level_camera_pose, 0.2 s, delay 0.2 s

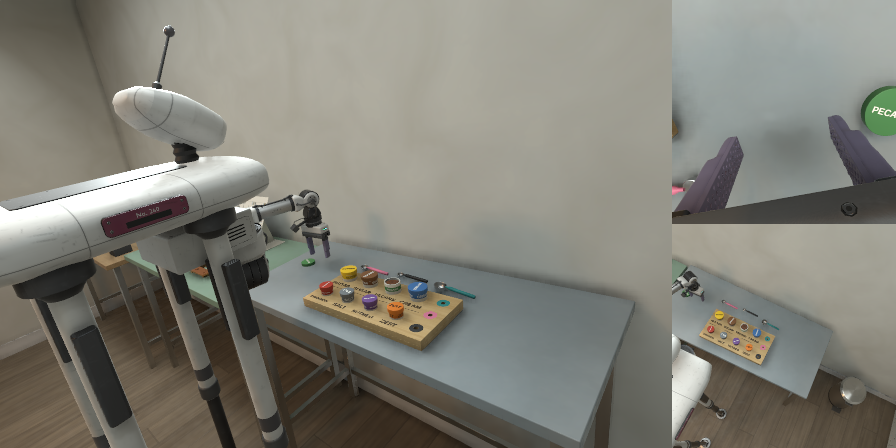R -158 565 1413, 1 100 -1, -74 1 67, 75. Base. Camera 649, -5 31 95, 99 16 0
R461641603501600499426501567075 B500500500

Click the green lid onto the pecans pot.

R448646622501600500426501567075
